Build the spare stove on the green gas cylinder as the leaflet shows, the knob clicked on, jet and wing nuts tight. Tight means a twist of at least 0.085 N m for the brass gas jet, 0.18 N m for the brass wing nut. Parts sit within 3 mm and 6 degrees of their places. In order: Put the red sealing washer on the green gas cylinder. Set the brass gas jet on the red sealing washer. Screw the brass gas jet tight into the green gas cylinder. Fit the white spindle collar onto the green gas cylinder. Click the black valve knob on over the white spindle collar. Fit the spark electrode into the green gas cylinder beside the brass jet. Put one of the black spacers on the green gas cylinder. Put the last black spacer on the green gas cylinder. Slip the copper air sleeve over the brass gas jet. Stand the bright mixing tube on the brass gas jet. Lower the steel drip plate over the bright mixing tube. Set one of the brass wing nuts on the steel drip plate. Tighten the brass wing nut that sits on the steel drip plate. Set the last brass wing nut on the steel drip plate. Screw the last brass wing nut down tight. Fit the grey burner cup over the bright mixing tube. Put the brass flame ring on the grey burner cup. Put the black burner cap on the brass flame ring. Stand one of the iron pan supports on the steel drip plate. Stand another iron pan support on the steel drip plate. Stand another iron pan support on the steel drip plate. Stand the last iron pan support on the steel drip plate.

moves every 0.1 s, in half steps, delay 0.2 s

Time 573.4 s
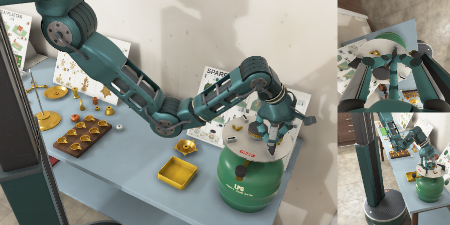C536 R571650423507600501403507477002t500488652i507504652m493504651e499634429

Ri495491495m503491496
Ri495491496m503491497
R500500500t500507497i497495498m501495499
Rt500499500i500500501m500500501
Ri501500500m499500500
Rt500499500i502501500m498501500
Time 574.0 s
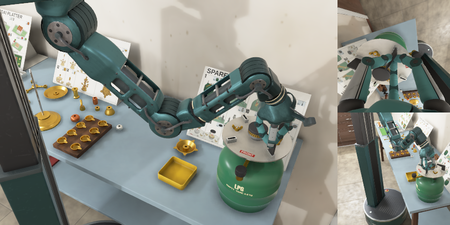C536 R571650423507600501403507477003t500487652i507504651m493504651e499634429

Rt500499499i502501499m498501499
Rt500498499i503502499m497502499
Rt500493499i510506500m491505500
Rt500493500m492505502
Rt500496500i507504501
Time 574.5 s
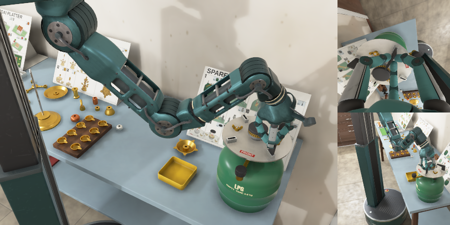C536 R571650423507600501403507477009t500484652i509505651m490506650e499634429

Ri503502501
R500494500m498501501
R500484500
R498476504500498498500
R493476511500492498500
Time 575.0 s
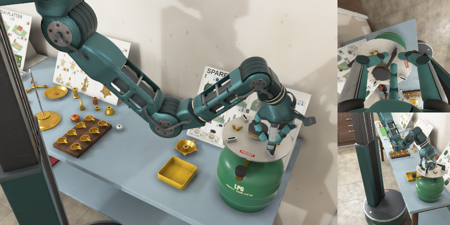C536 R571649423507600501403507477025t500478652i518510652m482510652e499634429

R484480523498486496500
R473486542498480496500
R462492559498476496500
R456494574498474496500
R449500586498470498500
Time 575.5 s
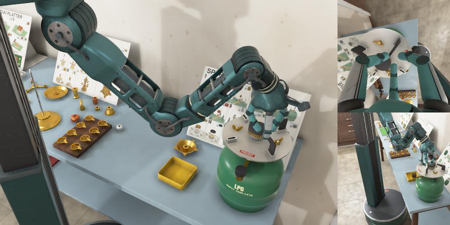C536 R566644430510599501407510465026t500478652i518510652m482511653e499635430

R441506597498466500500
R440510601498462502500
R438516603498458504500
R438522601496456504500
R440528601496456504500
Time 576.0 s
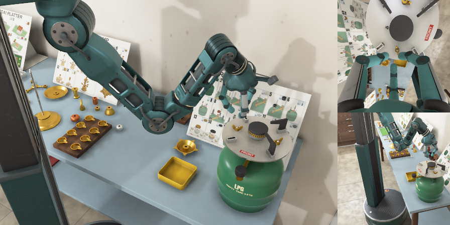C536 R551645455511599502423510437026t500478652i518510652m482511653e492641441

R440534601498454506500
R441540599497452508500
R443546597496450506500
R443550595496450506500
R443552595498450506500
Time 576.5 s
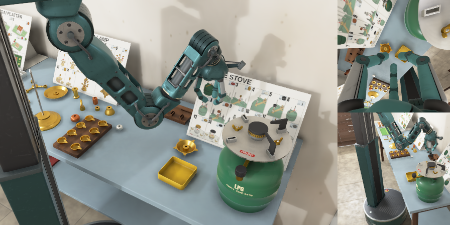C536 R535654482506600501457503410026t500478652i518510652m482511653e483647453

R445556593500448504500
R447558590500448502500
R447560590500448500500
R449562590500448500500
R449564588500448502500
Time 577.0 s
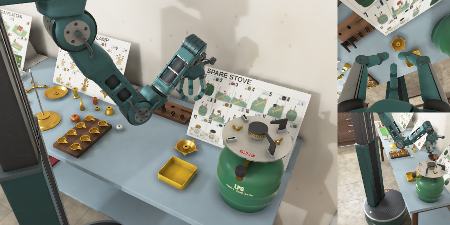C536 R519670508502600500505500400026t500478652i518510652m482511653e474650461

R449564588500448502500
R449564590502448502500
R451562586502450502500
R454558580502452502500
R459554571502454500500
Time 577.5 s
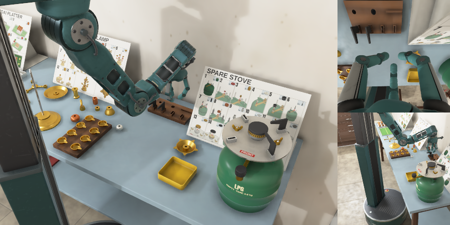C536 R504687532501600500552499414026t500478652i518510652m482511653e469648471

R467546561502458500500
R474536548500464502500
R481530538500468502500
R488520523502476500500
hold
